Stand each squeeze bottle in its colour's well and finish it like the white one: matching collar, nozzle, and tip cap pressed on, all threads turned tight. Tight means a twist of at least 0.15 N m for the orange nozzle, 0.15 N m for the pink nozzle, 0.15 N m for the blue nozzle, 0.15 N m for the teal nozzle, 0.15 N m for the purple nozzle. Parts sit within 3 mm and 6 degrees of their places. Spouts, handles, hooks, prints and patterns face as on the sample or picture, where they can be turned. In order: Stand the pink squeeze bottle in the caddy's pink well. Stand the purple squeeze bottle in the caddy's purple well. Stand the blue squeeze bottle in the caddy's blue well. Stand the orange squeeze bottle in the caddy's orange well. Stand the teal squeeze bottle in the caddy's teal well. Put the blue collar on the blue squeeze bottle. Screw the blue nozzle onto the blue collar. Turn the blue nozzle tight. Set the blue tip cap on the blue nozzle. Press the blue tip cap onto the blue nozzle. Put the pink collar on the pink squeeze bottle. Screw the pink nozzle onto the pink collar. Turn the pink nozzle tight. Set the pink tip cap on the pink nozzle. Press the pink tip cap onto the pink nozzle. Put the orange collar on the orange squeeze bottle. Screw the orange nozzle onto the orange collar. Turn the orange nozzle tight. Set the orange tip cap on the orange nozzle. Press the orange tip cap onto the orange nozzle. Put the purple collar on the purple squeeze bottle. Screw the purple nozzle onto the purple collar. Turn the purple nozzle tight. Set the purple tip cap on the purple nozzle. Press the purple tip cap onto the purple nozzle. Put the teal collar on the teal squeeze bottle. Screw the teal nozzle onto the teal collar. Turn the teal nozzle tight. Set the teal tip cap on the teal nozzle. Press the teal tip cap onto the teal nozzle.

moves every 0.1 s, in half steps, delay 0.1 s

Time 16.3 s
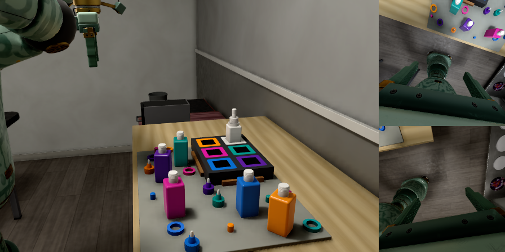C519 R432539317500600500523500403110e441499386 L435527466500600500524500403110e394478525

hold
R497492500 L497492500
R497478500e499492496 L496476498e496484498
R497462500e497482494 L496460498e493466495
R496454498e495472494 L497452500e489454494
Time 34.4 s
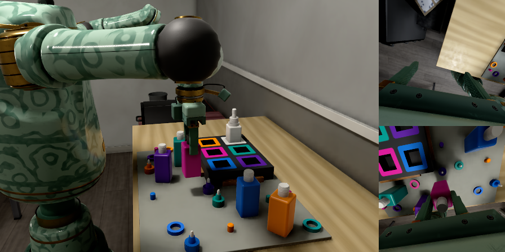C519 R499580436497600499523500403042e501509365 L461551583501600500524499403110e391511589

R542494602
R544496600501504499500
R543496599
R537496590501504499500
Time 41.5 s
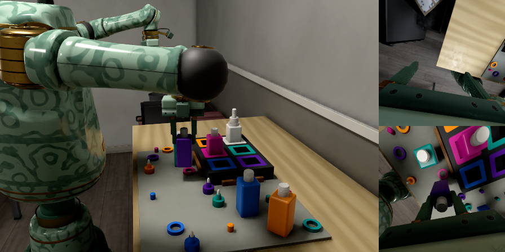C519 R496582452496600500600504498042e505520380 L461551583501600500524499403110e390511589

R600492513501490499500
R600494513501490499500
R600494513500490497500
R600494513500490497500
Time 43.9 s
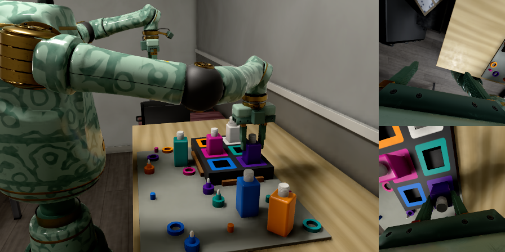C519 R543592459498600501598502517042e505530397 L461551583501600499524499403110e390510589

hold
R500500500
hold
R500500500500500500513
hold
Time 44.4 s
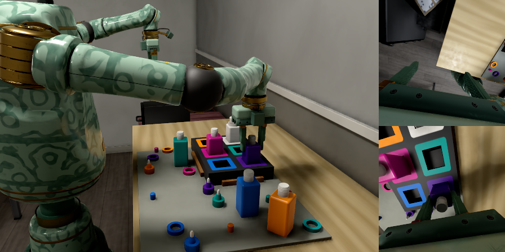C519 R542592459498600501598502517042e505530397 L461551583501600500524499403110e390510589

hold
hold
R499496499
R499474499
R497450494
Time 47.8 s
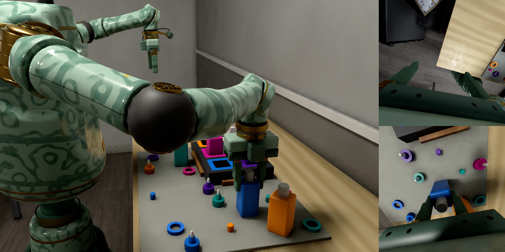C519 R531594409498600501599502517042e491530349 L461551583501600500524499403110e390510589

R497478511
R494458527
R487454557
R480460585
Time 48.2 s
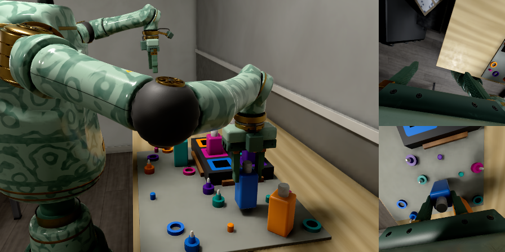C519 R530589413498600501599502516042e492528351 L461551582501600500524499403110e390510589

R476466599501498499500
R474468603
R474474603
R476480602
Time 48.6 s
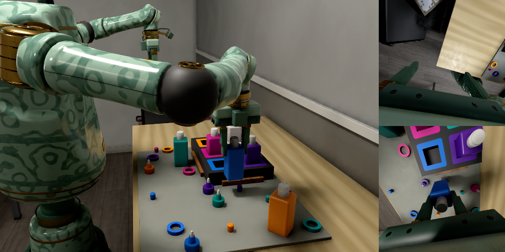C519 R525582434498600501598502517042e499525363 L461551583501600500524499403110e390510589

R478484592
R480490577
R486500550
R493510525
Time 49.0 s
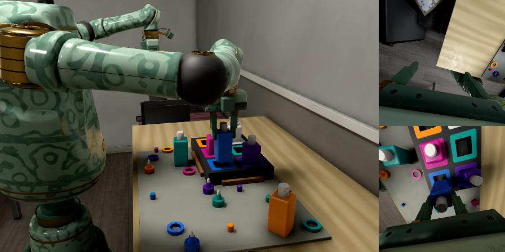C519 R520579453498600501598502517042e505523380 L461551583501600500524499403110e390510589

R498510507
hold
hold
hold
R499506499
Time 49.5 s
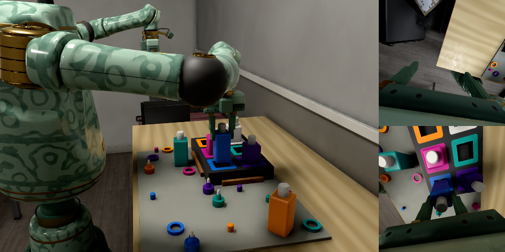C519 R520581455498600501598502517042e505524383 L461551583501600500524499403110e390510589

R500512497
R500514497
R500512500
R500514500
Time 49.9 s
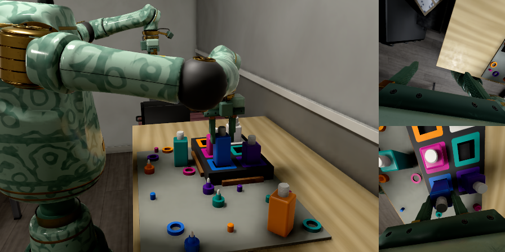C519 R520584454498600501598502517042e505525383 L461551583501600500524499403110e390510589

R500518500
R499524499
R499528499
R499524499
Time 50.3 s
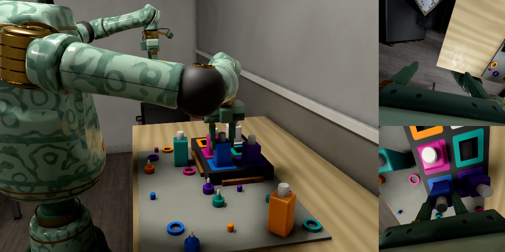C519 R520589454498600501598502517042e504528383 L461551583501600499524499403110e390510589

R499518501
R499508501
hold
hold
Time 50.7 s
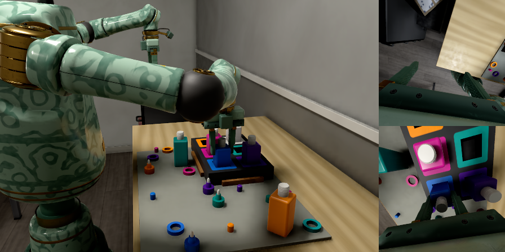C519 R520592455498600501598502517042e504531383 L461551583501600499524499403110e390510589

R499500499500500500513
hold
hold
hold
R500484500
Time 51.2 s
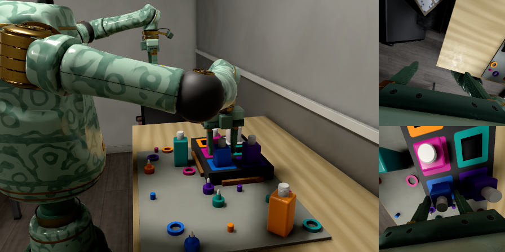C519 R520592454498600501598502517055e504531383 L461551583501600499524499403110e390510589

R500458500
R505442485500496500500
R517444453500488500500
R528460424500480500505
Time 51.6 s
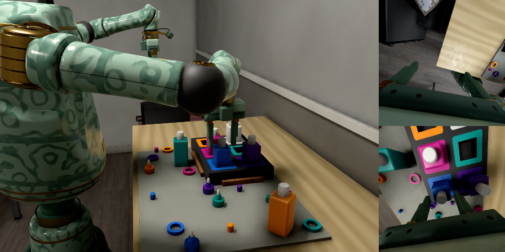C519 R521585453498600501598502518055e505526382 L461551583501600499524499403110e390510589

R537480406499474501500
R540494400499470501500
R541498399500470500500
R543496398500470500500
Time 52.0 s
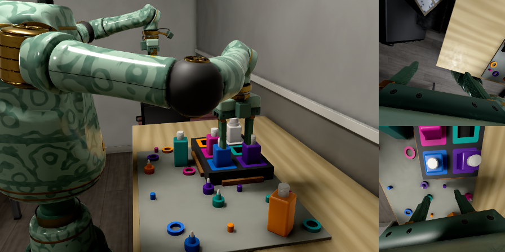C519 R528579435498600501593502536060e501524367 L461551583501600499524499403110e390510589

R543496398500470500500
R541496399499470499500
R541496399499468499500
R538496404500468500500
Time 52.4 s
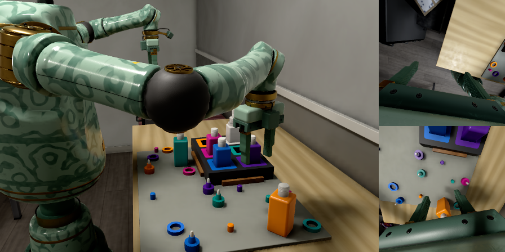C519 R538579413498600502583501556060e495525354 L461551583501600499524499403110e390510589

R535498416500470500500
R526502436499472499500
R515508463499476499500
R505512482499484499500
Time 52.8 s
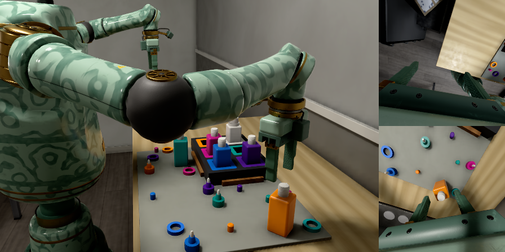C519 R545579397498600502570500571060e491526348 L461551583501600499524499403110e390510589

R502506493
hold
hold
hold
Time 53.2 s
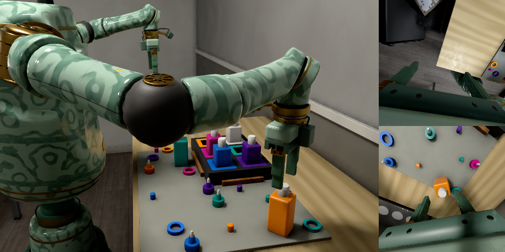C519 R547580393499600502563499578060e490527348 L461551583501600500524499403110e390510589

R501522501
R501546501
R500556500
R500552500
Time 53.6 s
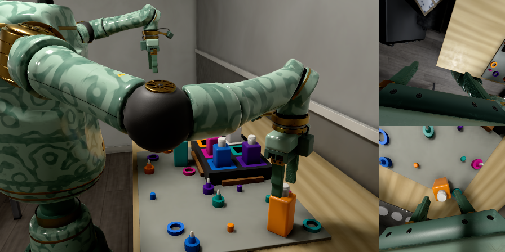C519 R547587393499600501563500578060e490529348 L461551583501600500524499403110e390510589

R500536500500500500500
R500518500
R499508501
hold
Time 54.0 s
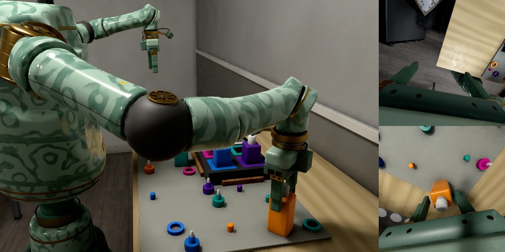C519 R547594393499600501563500578060e490533349 L461551583501600500524499403110e390510589

hold
R500498500500500500468
hold
hold
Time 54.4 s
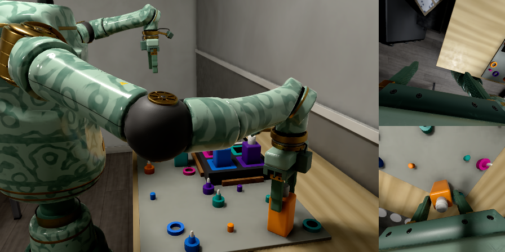C519 R547594393499600501563500578043e490533349 L461551583501600500524499403110e390510589

hold
R500496500
R497476505500502500500
R493452517500506500500
R485444546500510500500
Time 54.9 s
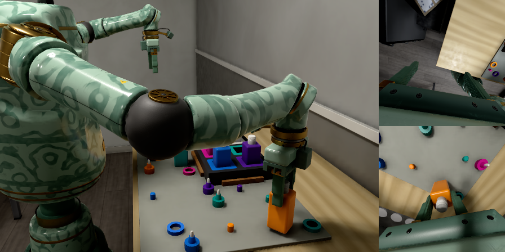C519 R547591394499600501564500577042e490532349 L461551583501600500524499403110e390510589

R476446575500514500500
R472448589500516500500
R471450590500516500500
R469450589500516500500
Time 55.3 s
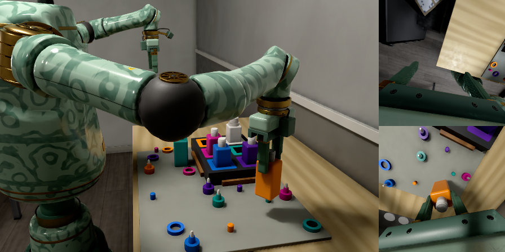C519 R542579410499600501572500570042e494527353 L461551583501600500524499403110e390510589

R468450590501516501500
R469450592501516501500
R469450592500516500500
R471452590501516499500
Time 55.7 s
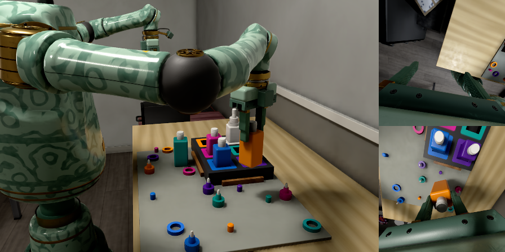C519 R535569429498600501579501561042e500521364 L461551583501600500524499403110e390510589

R471454590503514500500
R468466593501514501500
R466478597500516500500
R467490602500516500500
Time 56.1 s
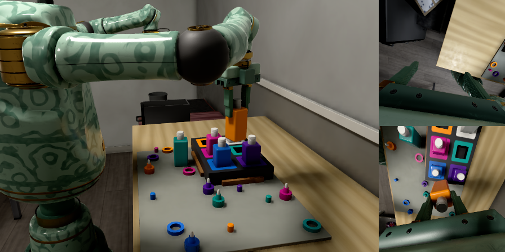C519 R528561449498600501586502551042e505513378 L461551583501600500524499403110e390510589

R467496602501516499500e506494585
R467498599501516499500
R467498599500516500500
R466500600501516501500
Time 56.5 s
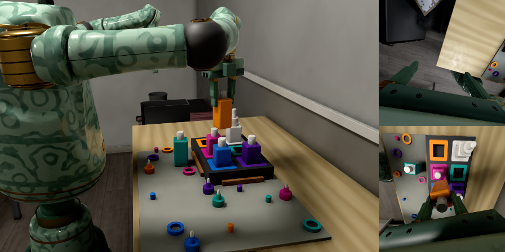C519 R522560468498600500591502542042e506510397 L461551583501600500524499403110e390511589

R468510596503514500500
R474540582501514499500
R479568564501516499500
R486576545501516499500
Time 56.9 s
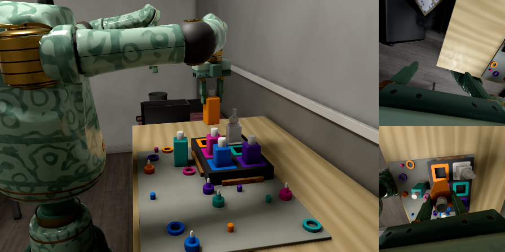C519 R514566491498600500596502529042e503510417 L461551583501600500524499403110e390511589

R490568531501516499500
R495554518500514500500
R498538507500510500500
R500520500
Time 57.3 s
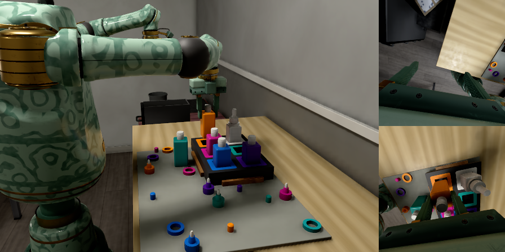C519 R512580497498600500598502519042e500519425 L461551583501600500524499403110e390511589

hold
hold
hold
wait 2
R500496497
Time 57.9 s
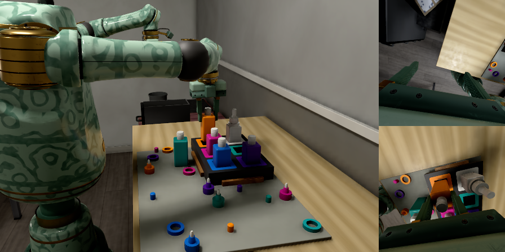C519 R512581497498600501598502518042e500520425 L461551583501600499524499403110e390511589

hold
hold
hold
R499504501
R499510501
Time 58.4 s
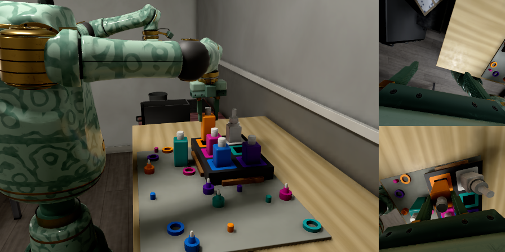C519 R513581496498600501598502518042e500520425 L461551583501600499524499403110e390511589

R499512499
R499512499
R499516499
R500520500
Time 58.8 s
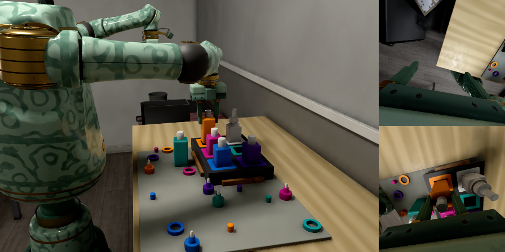C519 R513584497498600501598502518042e500522425 L461551583501600499524499403110e390511589

R500524500
R499528499
R499526499
R500516500
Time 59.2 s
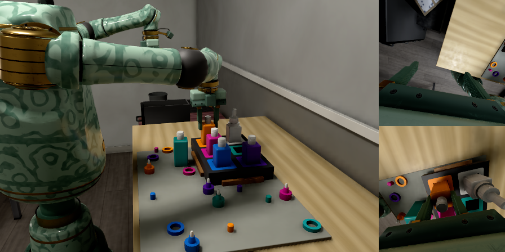C519 R512589497498600501598502518042e499525425 L461551583501600499524499403110e390511589

R500508500
hold
hold
R499500499500500500513
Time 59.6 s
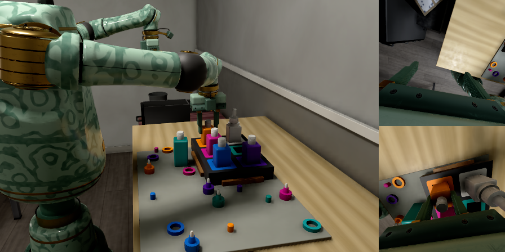C519 R513592497498600501598501518042e499527426 L461551583501600500524499403110e390511589

hold
hold
hold
R500484500
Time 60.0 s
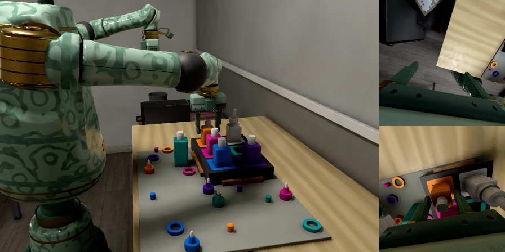C519 R512592497498600501598501518055e499527425 L461551583501600499524499403110e390511589

R500456500
R487436488500502500500
R465434467500504500500
R445452447501506501505
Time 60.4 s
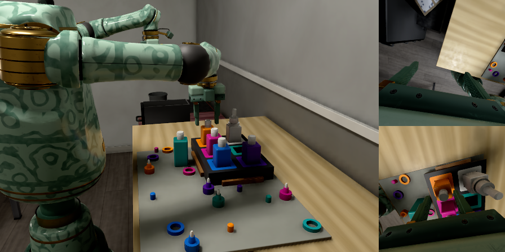C519 R511582495498600501599501517055e500522424 L461551583501600499524499403110e390511589

R429476432501508501500
R423496429499510501500
R429502435499510501500
R445506450499508501500
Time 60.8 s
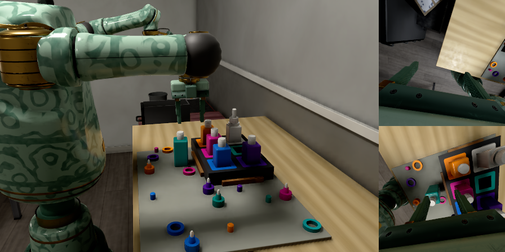C519 R496578481499600501599501511060e505516410 L461551583501600499524499403110e390511589

R465512467499506501500
R483512483499504501500
R492508494
hold
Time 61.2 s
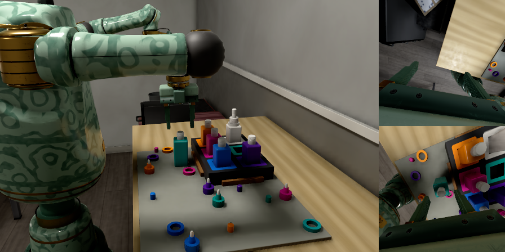C519 R490580475498600501600502507060e506515404 L461551583501600499524499403110e390511589

hold
hold
R500522500
R499548499500502503500
R500556497
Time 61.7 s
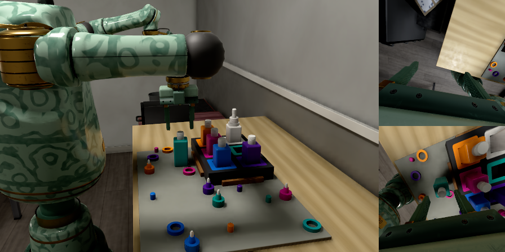C519 R490582475498600500600502507060e506517404 L461551583501600500524499403110e390511589

R501552499500500500500
R500536500
R499520499
R499508499
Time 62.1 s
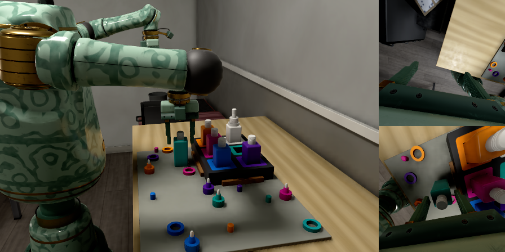C519 R490592475497600500600503506060e505524404 L461551583501600500524499403110e390511589

hold
R500500500
R500500500500500500468
hold
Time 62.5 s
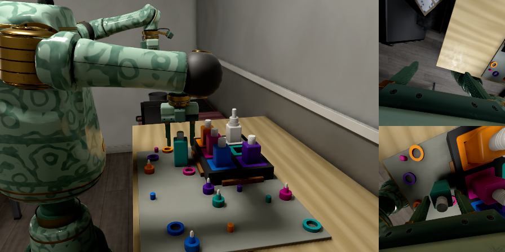C519 R490593475497600500600503506060e505525404 L461551583501600500524499403110e390511589

hold
hold
R500494500
R501474499
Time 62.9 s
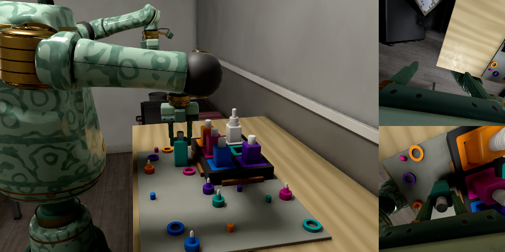C519 R490593475497600500600503506042e505525404 L461551583501600499524499403110e390511589

R506450500
R520428501500498500500
R534412502500496500500e503450495
R544406504500496500500
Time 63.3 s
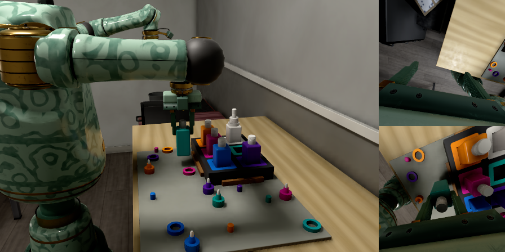C519 R493582475497600500600503507042e506519403 L461551583501600499524499403110e390511589

R547410504500496500500
R552416504500496500500
R563428505501496499500
R580456506500496497500
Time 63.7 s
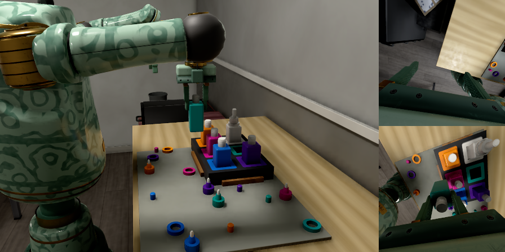C519 R504563476497600501599503510042e506507403 L461551583501600500524499403110e390511589

R593484508499496499500
R599506508500496500500
R595520507501496499500
R578546506
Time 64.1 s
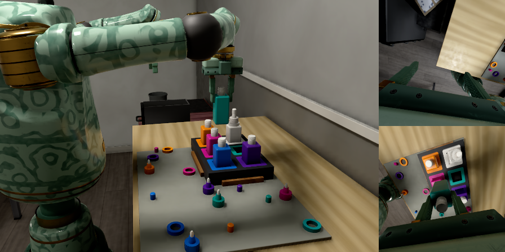C519 R525561478496600501599504513042e505507407 L461551583501600500524499403110e390511589

R561570505500496497500
R547574504
R534564502500496497500
R518550502
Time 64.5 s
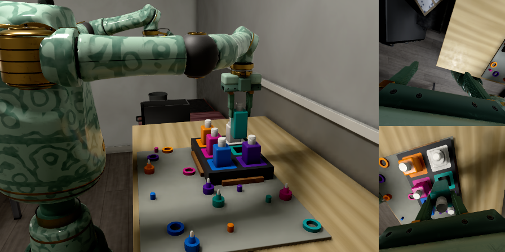C519 R537575479497600501599503516042e504517414 L461551583501600500524499403110e390511589

R506536500
R500518500
hold
R499500499500498500500
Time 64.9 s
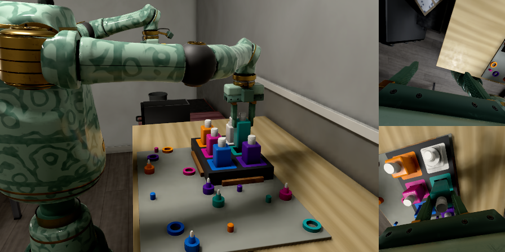C519 R539581480498600501599502517042e503521416 L461551583501600500524499403110e390511589

hold
hold
R499506499
R499512499
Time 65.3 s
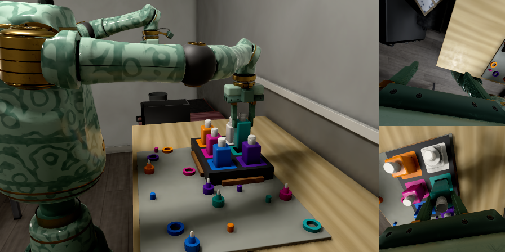C519 R539581480498600501598502518042e503522416 L461551583501600499524499403110e390511589

R500514500
R500512500
R499514499
R499518499
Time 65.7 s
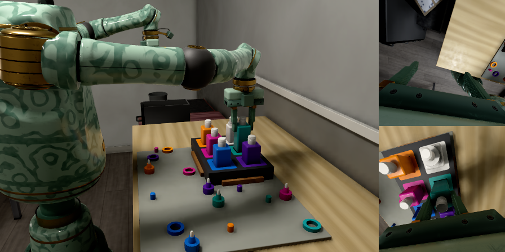C519 R539585480498600501598502518042e503523417 L461551583501600499524499403110e390511589

R500524500
R500528500
R499524499
R499518499
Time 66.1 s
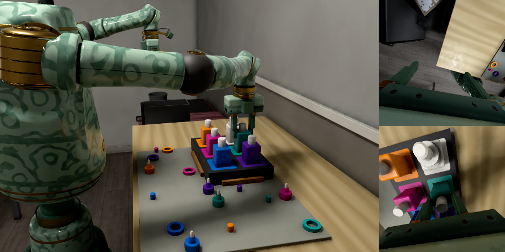C519 R539591480498600501598502518042e502526417 L461551583501600499524499403110e390511589

hold
hold
hold
R500500500500500500513
hold
